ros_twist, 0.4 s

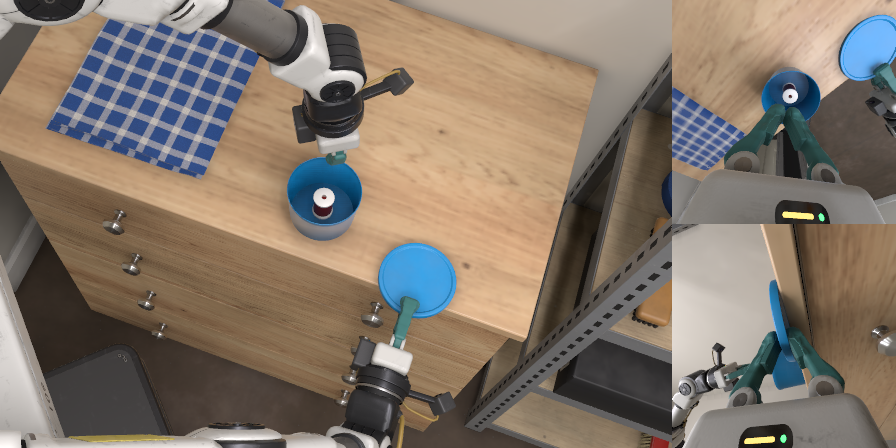R 577 -115 8, 71 71 0, 0 1 -100, 4. L 552 74 143, 9 -2 -100, -24 -97 0, 0. Camera 275 -356 1078, 23 33 -91, 90 -43 7

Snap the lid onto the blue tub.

right_twist: {linear: {x: -0.002, y: 0.005, z: 0.180}, angular: {x: -0.01, y: -0.01, z: 0.00}}
right_gripper: {position: 0.000}
left_twist: {linear: {x: 0.000, y: 0.000, z: 0.000}, angular: {x: 0.00, y: 0.00, z: 0.00}}
left_gripper: {position: 0.000}
